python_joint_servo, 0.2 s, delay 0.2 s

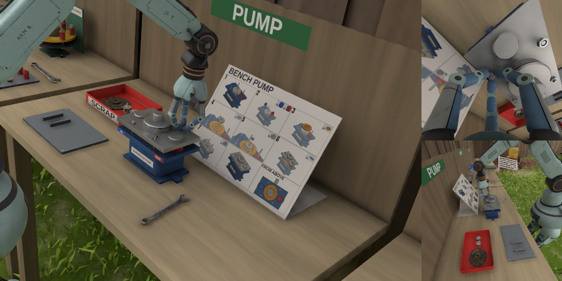R joints 16 30 89 5 59 -131, 500 -134 143, -6 5 -100, -39 92 7, 14, tips 0 -15 146, 13 8 146, -13 7 146. Torso joints 288. Base. Camera -324 -1022 758, 64 60 -48, 73 -68 12
arm.servo_j([0.276, 0.518, 1.552, 0.082, 1.026, -2.292])
arm.gripper.move(0.014)
arm.move_thumb(0.000, -0.015, 0.146)
arm.move_index(0.013, 0.008, 0.146)
arm.move_middle(-0.013, 0.007, 0.146)
torso.move(0.288)
base.move(0.000, 0.000, 0.000)

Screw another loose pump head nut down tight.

arm.servo_j([0.278, 0.514, 1.561, 0.088, 1.016, -2.216])
arm.gripper.move(0.000)
arm.move_thumb(0.000, -0.011, 0.147)
arm.move_index(0.008, 0.005, 0.146)
arm.move_middle(-0.009, 0.005, 0.147)
